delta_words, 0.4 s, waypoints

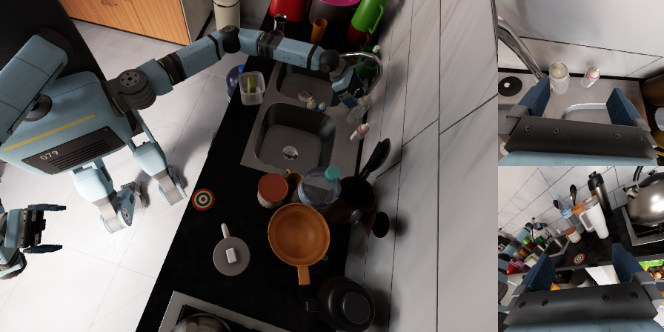R -505 678 99, 100 7 -2, -4 32 -95, 94. L 421 769 620, 72 59 -36, -41 -6 -91, 94. Camera 1871, 1 92 38, 100 -1 0

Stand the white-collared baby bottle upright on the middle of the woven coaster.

R right 0 L right 14 down 20 away 36 tipaway 4 ccw 9 tipleft 3
